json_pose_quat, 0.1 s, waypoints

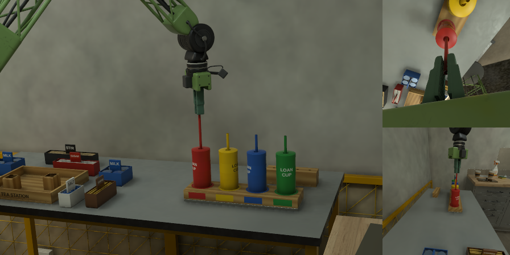R 843 91 269, 0 0 -100, -3 -100 0, 7. Base. Camera 192 -1573 675, 34 91 -24, 93 -36 -5
{"arm": {"position": [0.843, 0.091, 0.269], "rotation": [0.001, -1.000, 0.016, -0.001], "gripper": 0.007}, "base": [0.000, 0.000, 0.000]}

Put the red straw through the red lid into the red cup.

{"arm": {"position": [0.842, 0.091, 0.206], "rotation": [0.001, -1.000, 0.016, -0.002]}}
